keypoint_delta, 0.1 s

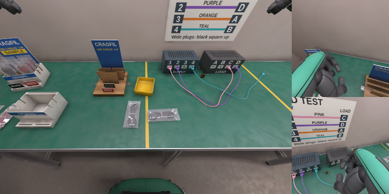R 327 67 354, -33 91 26, 62 0 78, 4, tips 17 33 106, 18 61 108, 7 44 74, -10 40 66, -21 39 60. L -336 68 354, 34 90 26, 63 -1 -78, 5, tips 17 -32 107, 18 -61 108, 6 -44 74, -10 -40 66, -22 -39 59. Base. Head 0 35. Camera 388, 0 76 65, 100 0 0

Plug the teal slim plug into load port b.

R501500500498501497503501504t500499500i500501500m500500500r500500500l500500500 L501500500503499497498499504t501500500i500499500m500500500r500500500l501500500 B500451501
